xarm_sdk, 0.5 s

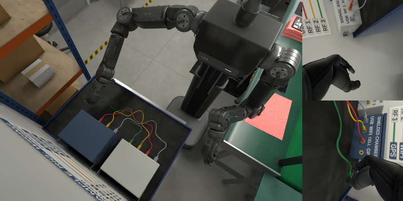R 541 -488 51, 43 -57 -70, 78 63 -4, 2, tips 16 29 104, 13 48 105, 5 37 53, -8 35 48, -18 35 43. L 466 208 135, 35 74 -57, -91 42 0, 13, tips 13 -21 104, 12 -57 106, 5 -36 62, -8 -33 56, -18 -33 49. Base. Camera 714 20 958, -37 -23 -90, -57 82 3
right.set_servo_cartesian([540.9, -488.3, 50.6, -176.6, 45.3, 131.5])
right.set_gripper_position(16)
right.move_thumb(15.9, 28.6, 104.1)
right.move_index(13.3, 48.0, 105.2)
right.move_middle(5.2, 37.4, 53.2)
right.move_ring(-8.3, 34.9, 47.9)
right.move_little(-18.4, 35.1, 42.7)
left.set_servo_cartesian([465.6, 207.5, 134.8, -179.6, 55.3, -114.5])
left.set_gripper_position(134)
left.move_thumb(12.9, -21.4, 104.2)
left.move_index(12.4, -57.3, 105.5)
left.move_middle(5.5, -36.2, 62.3)
left.move_ring(-8.2, -33.4, 55.6)
left.move_little(-18.3, -33.2, 49.5)
base.move(0.0, 0.0, 0.0)

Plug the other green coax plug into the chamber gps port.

right.set_servo_cartesian([531.7, -456.1, 57.2, -177.2, 40.4, 149.1])
right.set_gripper_position(1)
right.move_thumb(16.5, 46.8, 96.7)
right.move_index(17.0, 29.9, 97.3)
right.move_middle(5.1, 36.9, 53.4)
right.move_ring(-8.3, 35.9, 46.9)
right.move_little(-18.0, 34.4, 43.1)
left.set_servo_cartesian([465.8, 207.7, 134.6, -179.6, 55.2, -114.5])
left.set_gripper_position(133)
left.move_thumb(12.7, -21.4, 104.2)
left.move_index(12.3, -57.0, 105.5)
left.move_middle(5.5, -36.3, 62.5)
left.move_ring(-8.2, -33.4, 55.7)
left.move_little(-18.4, -33.4, 49.0)
